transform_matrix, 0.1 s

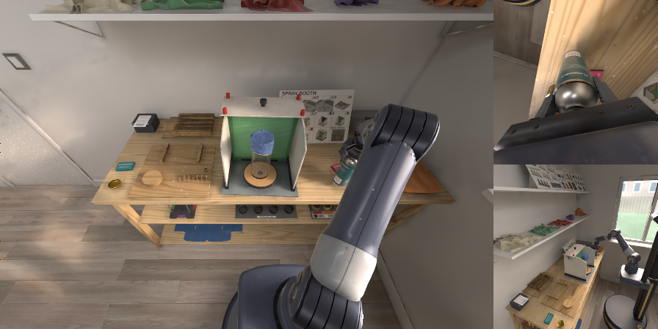R 582 -309 148, 11 -13 -99, 76 65 0, 65. Base. Head 0 49. Camera 21 152 786, 66 0 -75, 0 -100 0
matrix: -0.640 0.761 0.107 0.582 0.750 0.649 -0.128 -0.309 -0.166 -0.002 -0.986 0.148; gripper: 0.065
base: 0.000 0.000 0.000
head: 0.001 0.849

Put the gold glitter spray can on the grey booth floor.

matrix: -0.645 0.755 0.116 0.556 0.746 0.656 -0.118 -0.269 -0.165 0.010 -0.986 0.159; gripper: 0.055
